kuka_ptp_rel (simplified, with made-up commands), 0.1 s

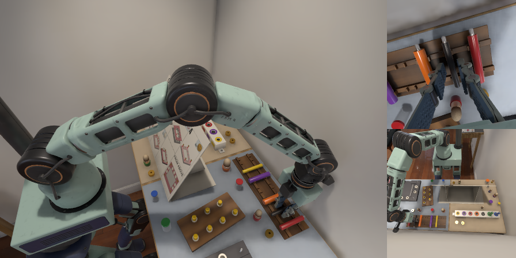R joints 18 59 -6 67 7 55 -25, 619 -225 34, 0 0 -100, 0 -100 0, 25. Torso joints 340. Base. Camera 226 -401 714, 26 67 -70, 93 -37 0

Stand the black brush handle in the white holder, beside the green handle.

GRIP(6.8)
